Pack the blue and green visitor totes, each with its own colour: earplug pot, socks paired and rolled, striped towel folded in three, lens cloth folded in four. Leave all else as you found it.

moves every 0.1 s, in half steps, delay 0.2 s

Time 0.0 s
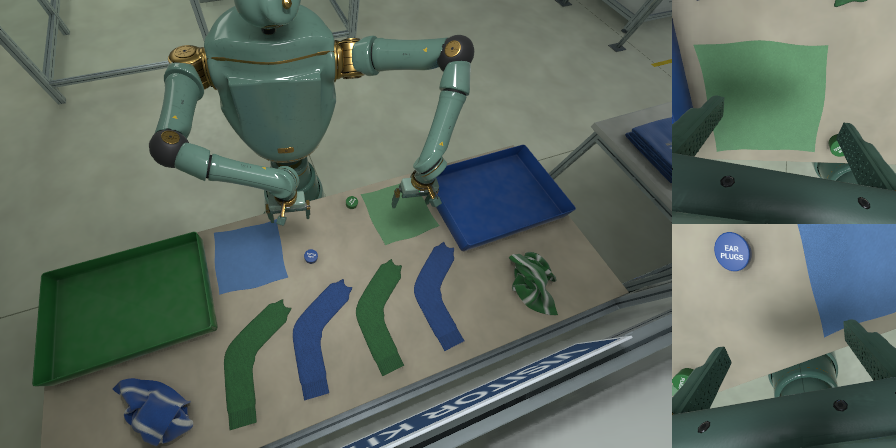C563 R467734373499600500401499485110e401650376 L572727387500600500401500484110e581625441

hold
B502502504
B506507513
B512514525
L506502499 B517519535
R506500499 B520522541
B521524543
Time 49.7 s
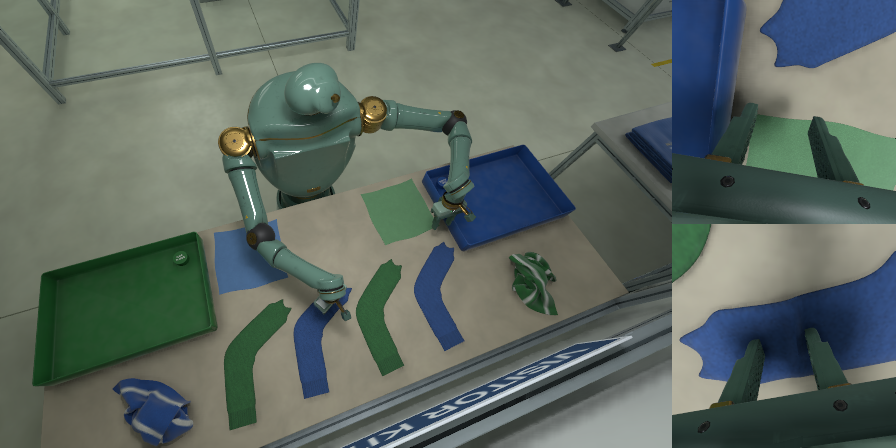C563 R503773309500600500434500425041e445727352 L608756380506598484406500466050e615704461

hold
hold
R499506502502500501495
hold
R499506502500500500497
hold
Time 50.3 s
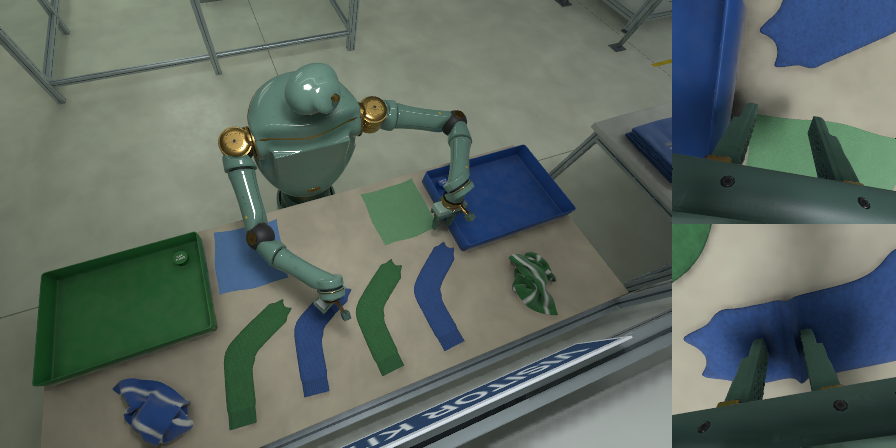C563 R503773309500600500434500425033e445727352 L608756380506598484406500466050e615704461

hold
hold
R499506502502500501495
hold
hold
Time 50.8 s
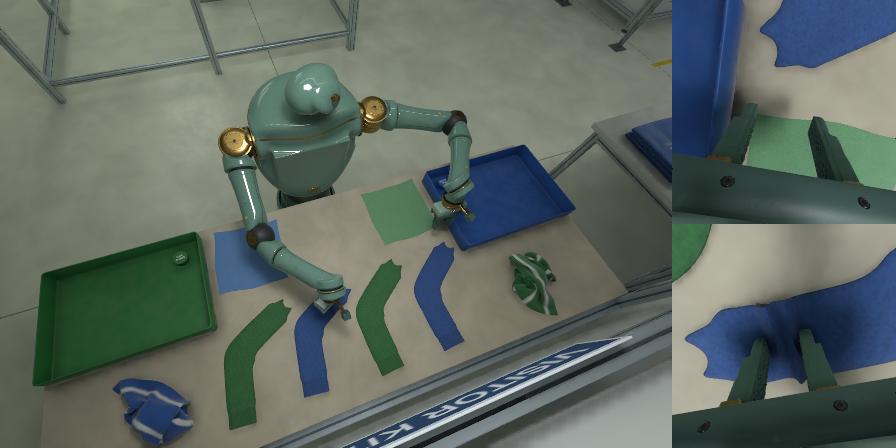C563 R503773309500600500434500425030e445727352 L608756380506598484406500466050e615704461

hold
R499506502501500498495
hold
R499506502500500500497
hold
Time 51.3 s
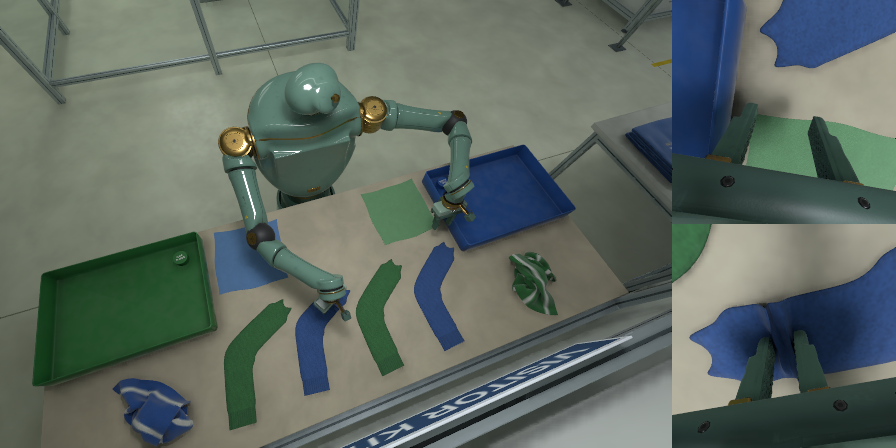C563 R503773309500600500434500425020e445727352 L608756380506598484406500466050e615704461

hold
hold
R499506502500500500495
hold
hold
hold
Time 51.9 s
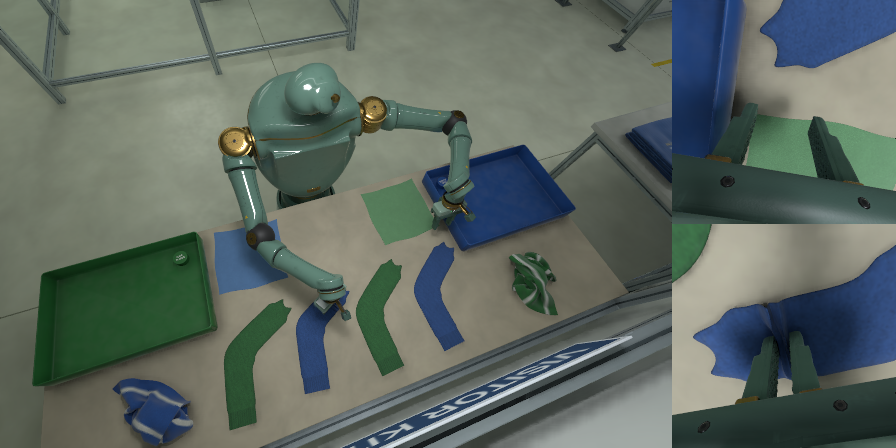C563 R503773309500600500434500425013e445727352 L608756380506598484406500466050e615704461

R499506502502500501496
hold
R499506502500500500497
hold
hold
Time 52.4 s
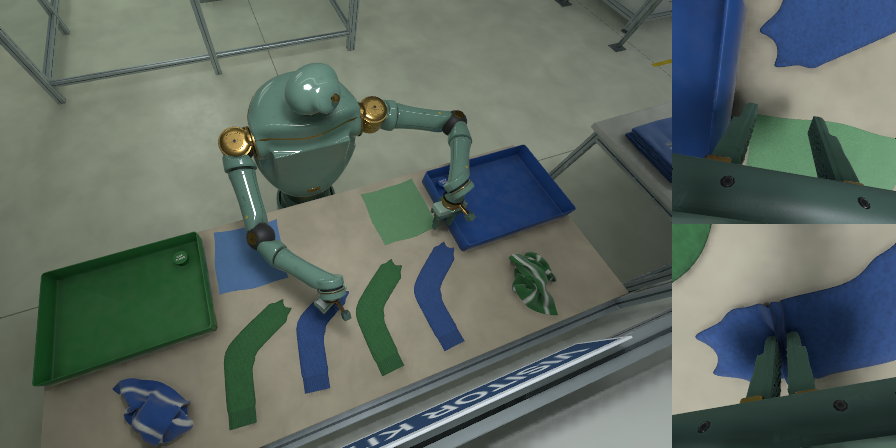C563 R503773309500600500434500425005e446727352 L608756380506598484406500466050e615704461

hold
R499506502503500500497
hold
hold
R499506502500500500504
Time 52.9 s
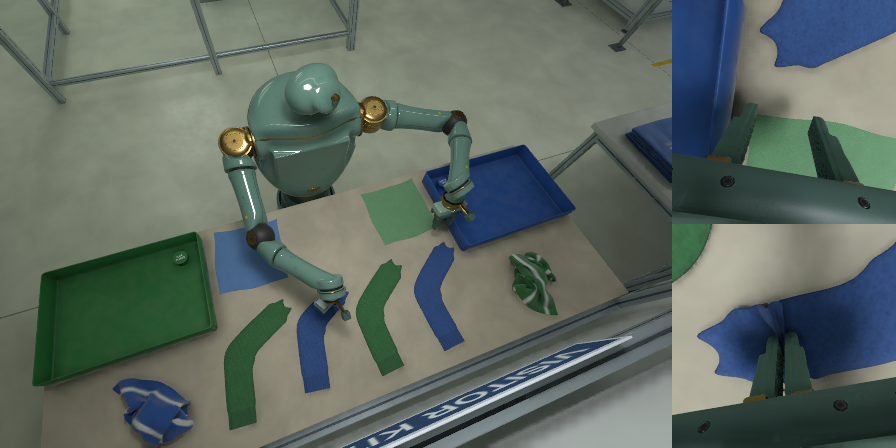C563 R503773309500600500434500425004e445727352 L608756380506598484406500466050e615704461

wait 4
R499502504
R499498504
R500492510
R501486516
R502486527500502500500
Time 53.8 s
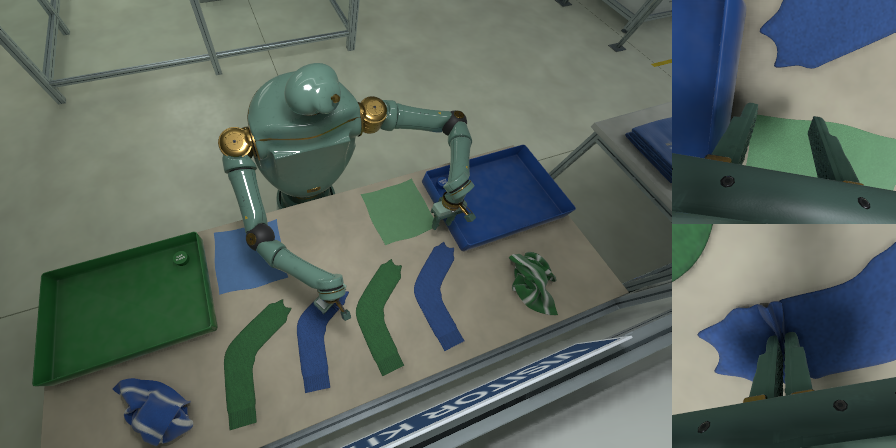C563 R503773310500600500434500425005e445728352 L608756380506598484406500466050e615704461

R501488538
R501490551500504500500
R502494560502504501500e482518504
R504496564502504501500e484516505
R503498565502504501500e483510502
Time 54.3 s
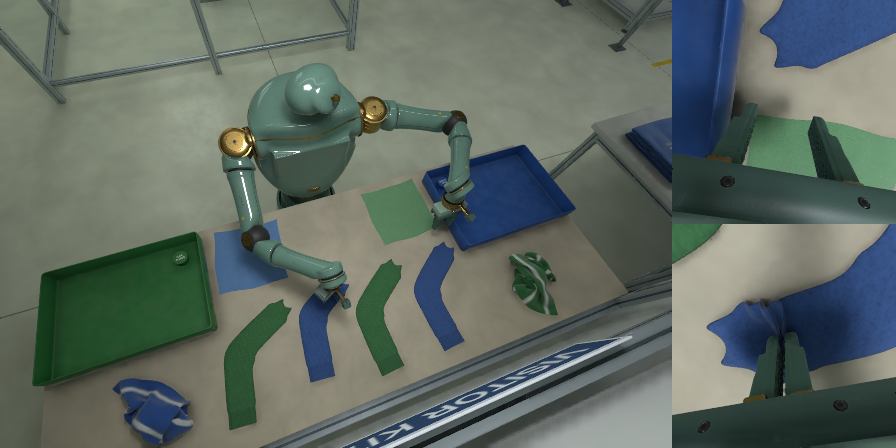C563 R503770319501600499432500427005e441730352 L608756380506598484406500466050e615704461

R501496564502504501500e483506499
R502498567502504501500
R503498565502506501500
R500498566
R497498566500504500500
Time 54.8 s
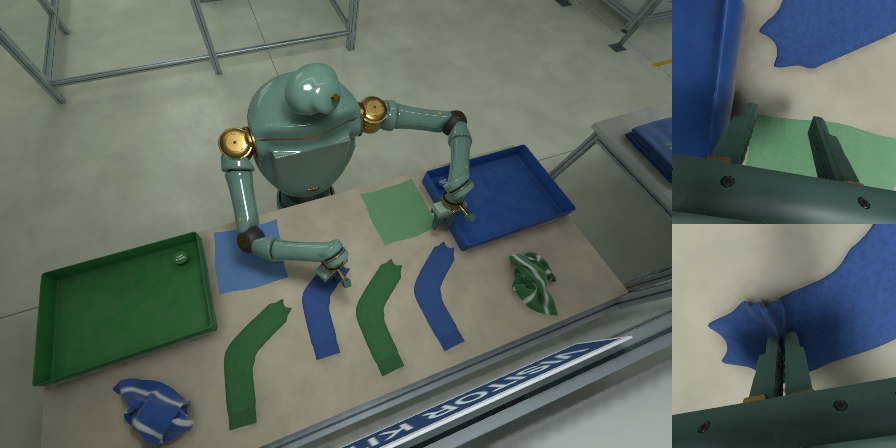C563 R504770336500600500430500429005e436733352 L608756380506598484406500466050e615704461

R493498565500506500500e487502500
R490498565502506501500
R488498564503506500500
R486498565502506501500
R482498562500506500500e490498497
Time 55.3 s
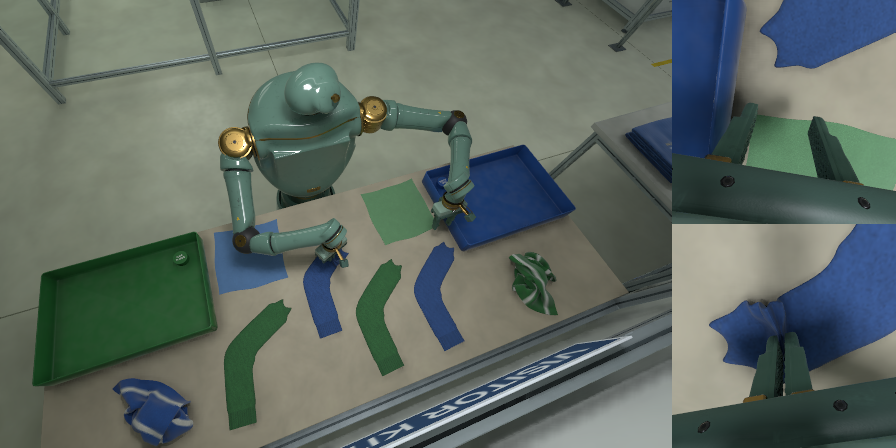C563 R503769353500600500427500432005e433732352 L608756380506598484406500466050e615703461

R483498565500506500500e494500498
R486500565502506501500e498498499
R487500563502506501500
R488500561502506501500
R495500559500506500500
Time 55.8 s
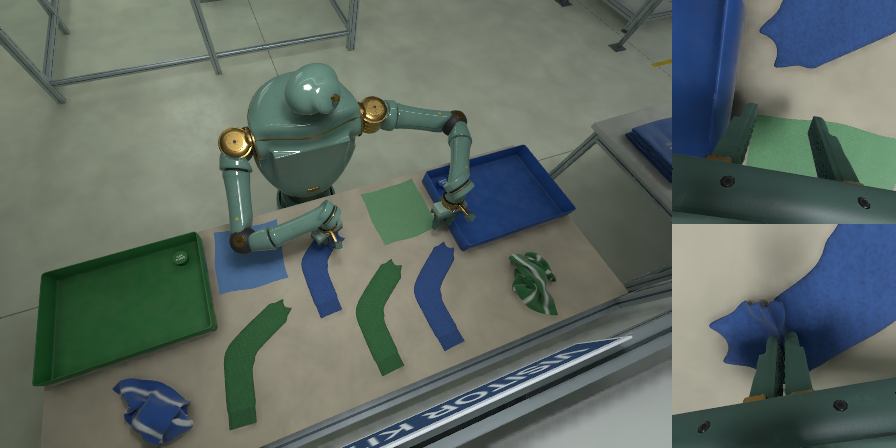C563 R499769369500600500423500436005e431731351 L608756380506598484406500466050e615704461

R504502554500506500500
R515504549500506500500e532506507
R521508544
R525508539501504498500
R524506531501506498500
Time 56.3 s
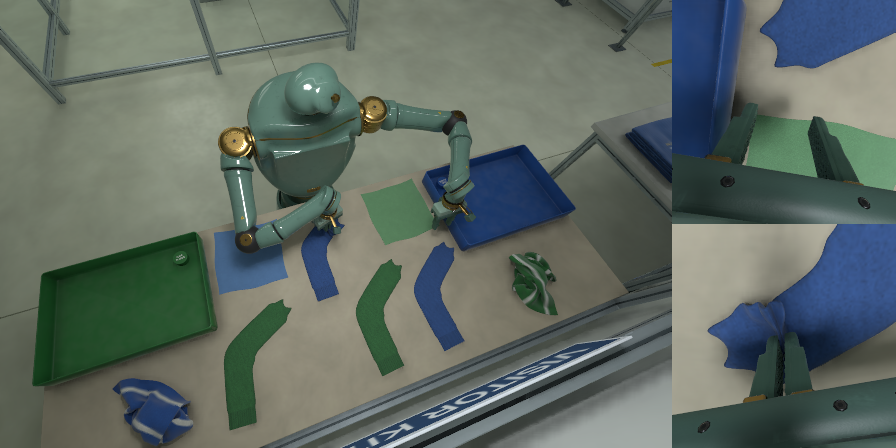C563 R500770383500600500420500440005e436730351 L608756380506598484406500466050e615704461

R517504523
R511502516500502500500
hold
R500500503
hold
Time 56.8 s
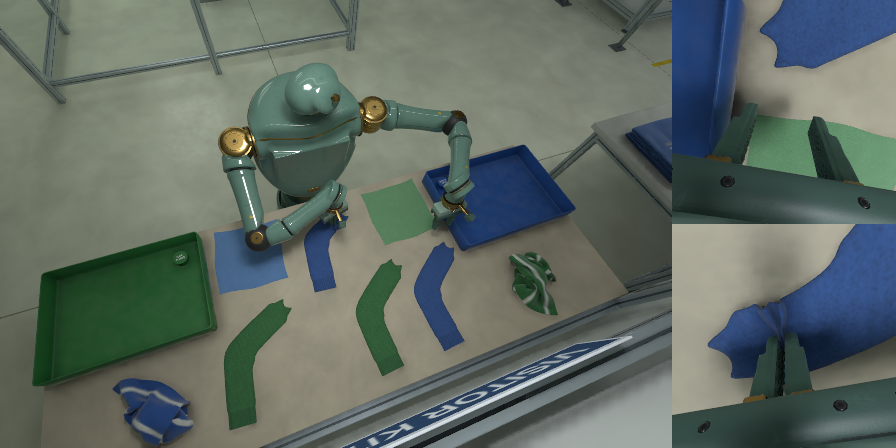C563 R504772390500600500418500442005e443731353 L608756380506598484406500466050e615704461

hold
R500502500500492500490
R500506500500484500500
R500508500500482500500
R499506502500486500514e500516507
R499504502500494500503
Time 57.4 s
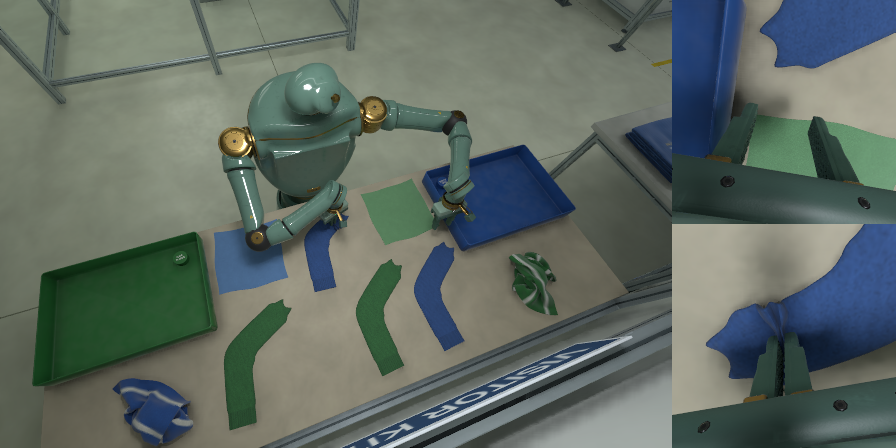C563 R504772390500600500422500438004e443732354 L608756380506598484406500466050e615704461

hold
R500500500500500500505
R500500500500500500508
hold
hold
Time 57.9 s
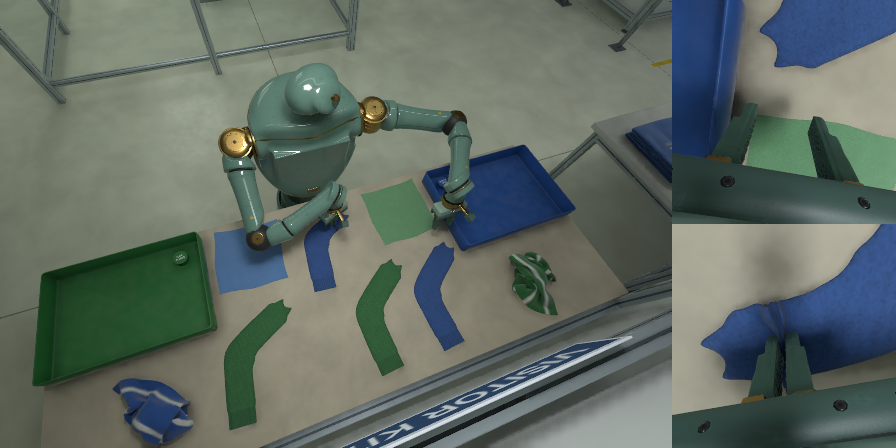C563 R504773390500600501426500433008e443734355 L608756380506598484406500466050e615704461

hold
R499500502500500500509
hold
hold
hold
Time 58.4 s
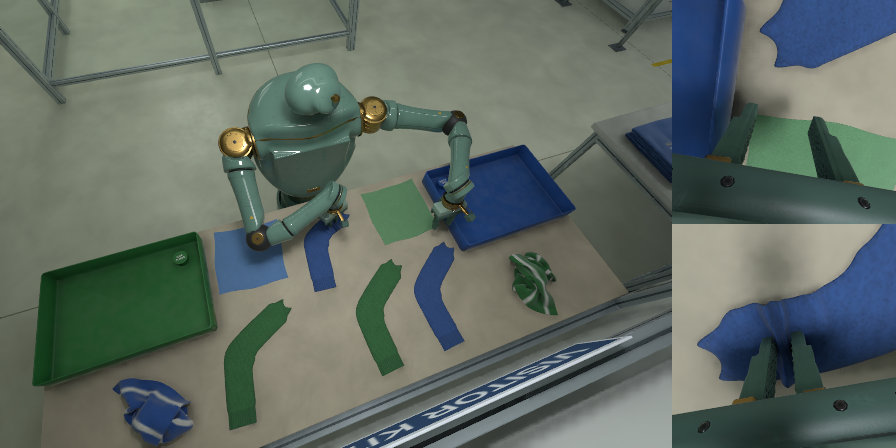C563 R504773390500600501426500433023e443734355 L608756380506598484406500466050e615704461

R500500500500500500509
hold
R500500500500500500509
hold
R499500502500500500505
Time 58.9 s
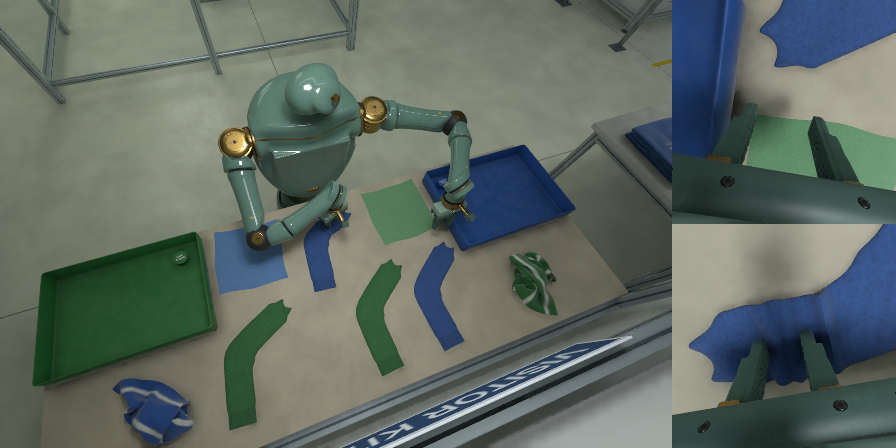C563 R504773390500600501426500433041e443734355 L608756380506598484406500466050e615704461

hold
hold
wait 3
R500492500
R500480500
R497462498
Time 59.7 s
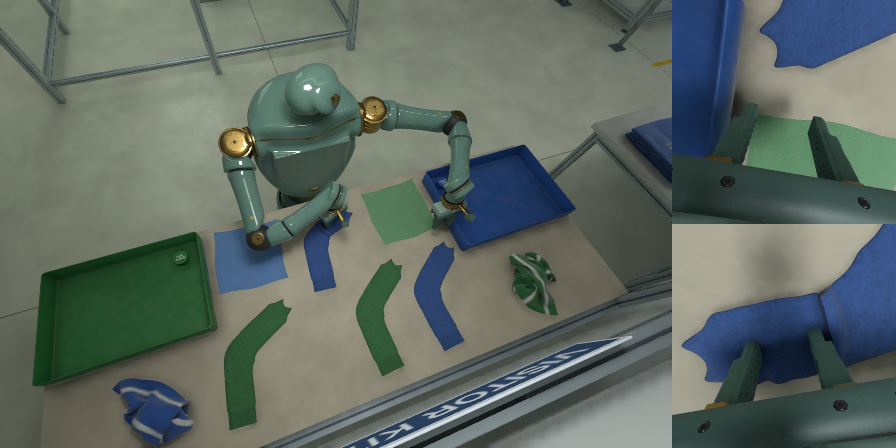C563 R504773390500600501426500433046e443734355 L608756380506598484406500466050e615704461

R490448493500502500500
R481442478500504500500e485448476
R473440466500506500500e471450475
R461442455500510500500e455448473
R455442447500512500500e442448473
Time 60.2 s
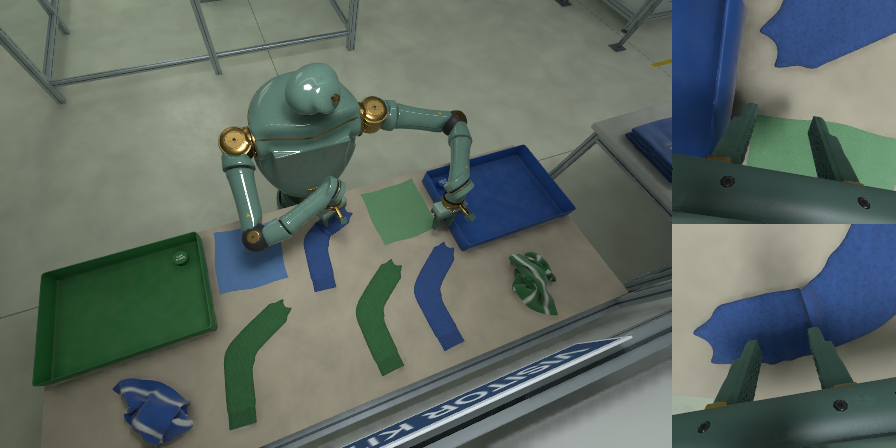C563 R502762387500600500424500435046e443724350 L608756380506598484406500466050e615704461

R453442443500512500500e436448478
R451442442499510502500e437448484
R451444442499510502500e436450488
R453444443502510501500e438452492
R455446447502512501500e440454497
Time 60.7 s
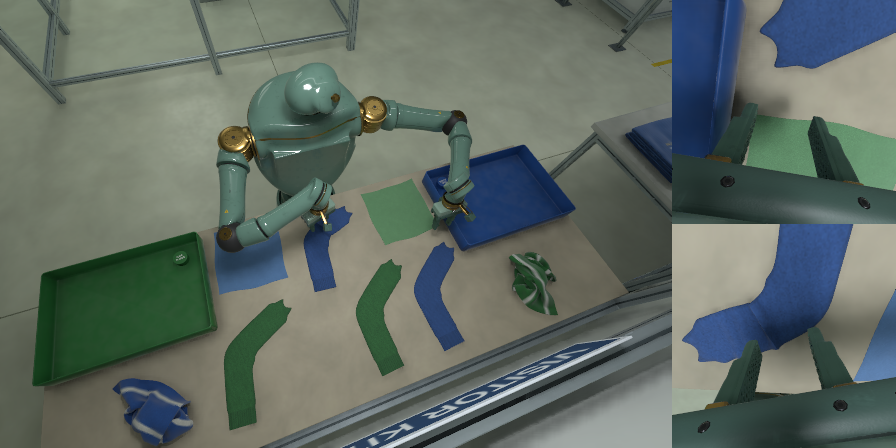C563 R490747373501600500418500442046e428711344 L608756380506598484406500466050e615703461

R458450450499510502500e447458500
R466462462499508502500e460470502
R478474476
R490486487
R495496496500502500500
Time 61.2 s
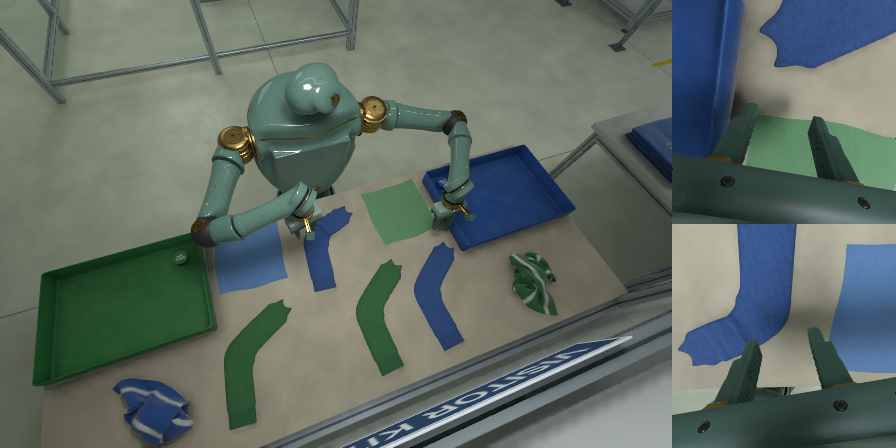C563 R480735361500600500414501449046e413701343 L608756380506598484406500466050e615703461

R499500502
hold
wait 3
R502500501
hold
hold
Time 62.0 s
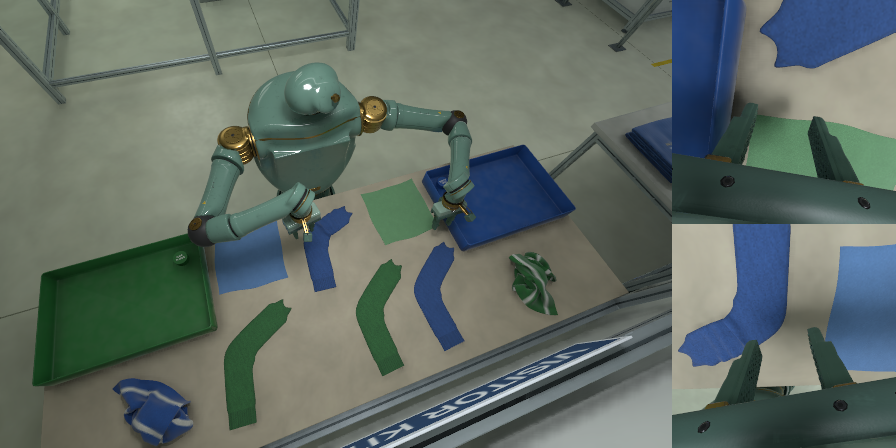C563 R479734360500600501413501450046e412699344 L608756380506598484406500466050e615703461

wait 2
L497498500 B500501500
L496498499 B500502500
L494498498 B500503500
L491500498 B500504500
L490500497 B500505500
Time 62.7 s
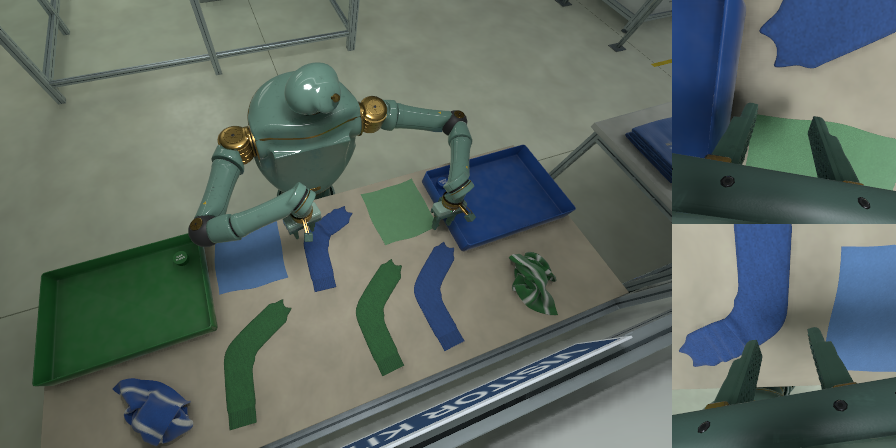C563 R480734360500600501413501450046e412699344 L608756380506598484406500466050e615703461

L488500496 B500506500
L486498495 B500507500
L484498495 B500508500
L484498495 B500509500
L482500494 B500510500
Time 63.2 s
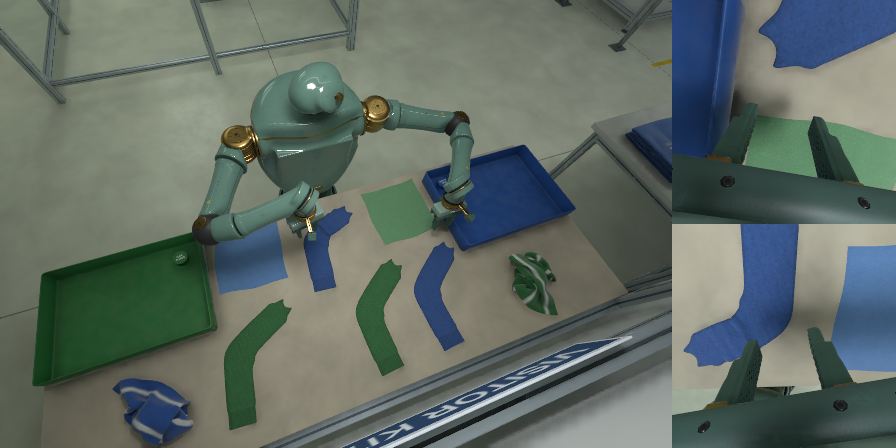C563 R483734361500600501413501450046e415699345 L608756380506598484406500466050e617704461

L479500494500502500500 B499511500
L476500492 B499512501
R499498502 L476498492 B500513501
L476498492 B500513500
L475500491 B500514500
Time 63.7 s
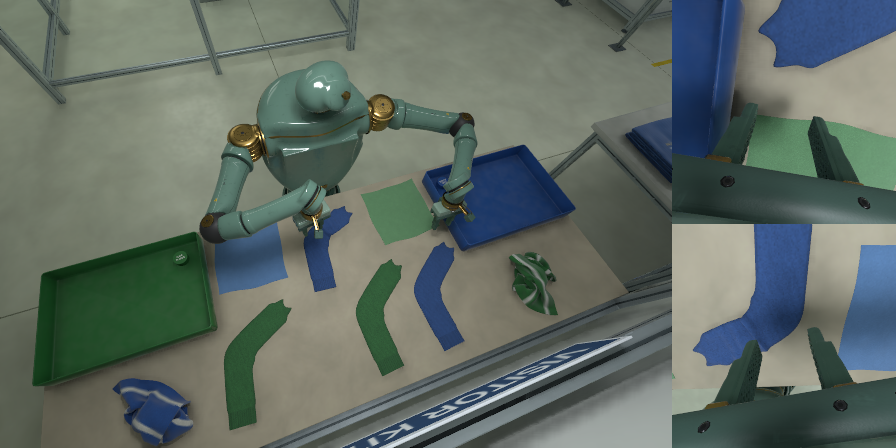C563 R488734363500600501413501450046e420699347 L607756380506598484406500467050e622704460

L472500491 B500515500
L472500491 B500515500
L470500490 B500516500
L469498488 B500516500
L469498488 B500517500
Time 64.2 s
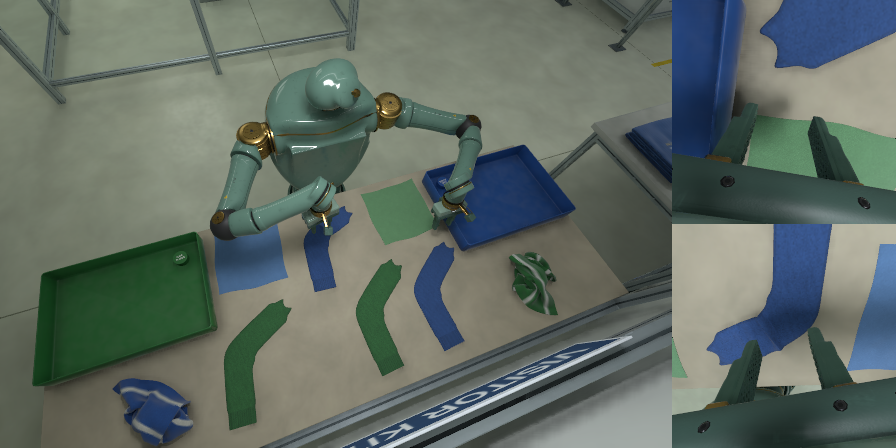C563 R495734365500600500413501450046e427699349 L608756380506598483406500466050e629705458

L469498488 B500517501
L469498488 B500517501
L467500490 B499517500
L466500489 B499518500
L466498489 B500518500
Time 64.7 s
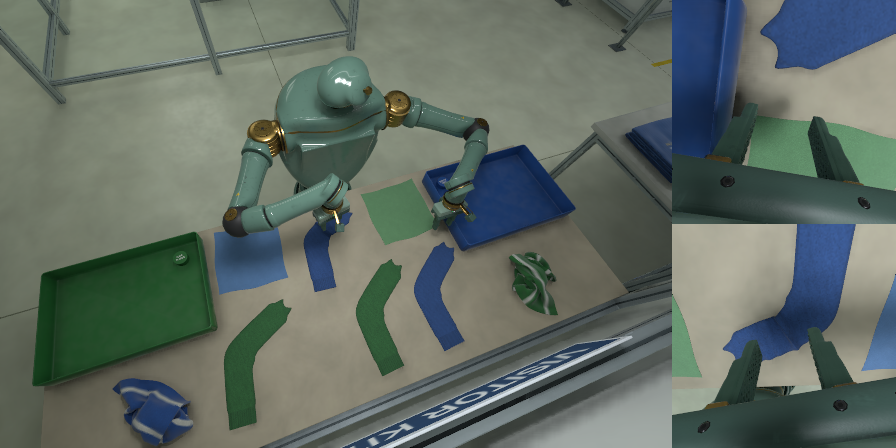C563 R503734368500600500413500450046e435699352 L608756380506598483406500466050e636706455

L467498487 B500518501
L465500486 B500518500
L464498488 B500519500
L467498490 B500518500
L469500488 B500518501
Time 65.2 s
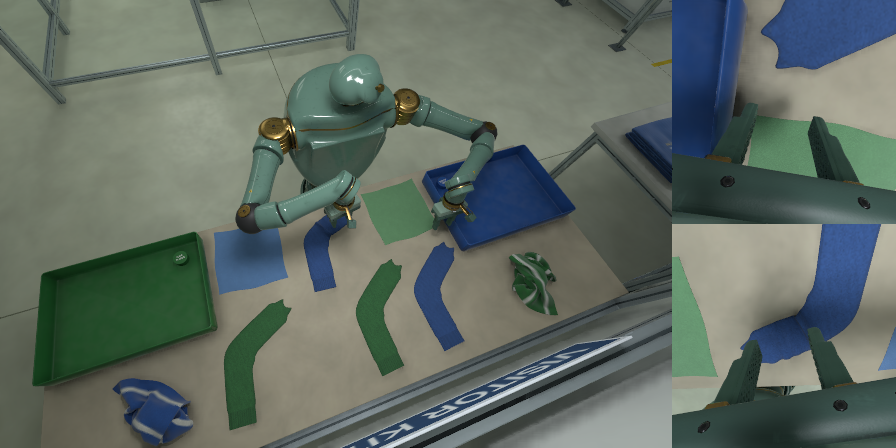C563 R512734371500600501413501450046e444699355 L608756380506598483406500466050e643706451

L466500489 B500517501
L467498487 B499517500
L469498488 B499517500
L470498490500500500500 B500517500
L470500490 B500516500
